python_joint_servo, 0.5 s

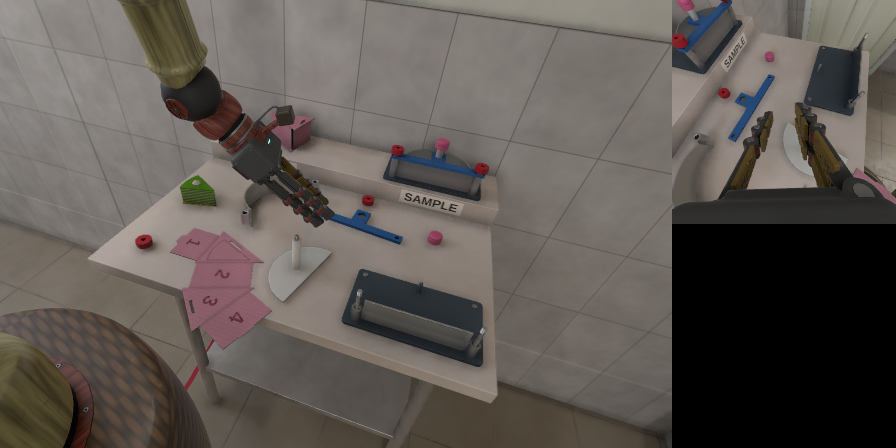R joints -22 16 25 119 96 -43 152, 541 9 118, 42 -55 -72, -80 -60 -1, 36. Torso joints 256. Camera 111 -290 515, 66 39 -64, 57 -82 8
arm.servo_j([-0.391, 0.277, 0.444, 2.070, 1.682, -0.745, 2.645])
arm.gripper.move(0.036)
torso.move(0.256)

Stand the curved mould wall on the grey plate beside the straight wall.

arm.servo_j([-0.553, 0.378, 0.414, 1.938, 1.729, -0.734, 2.551])
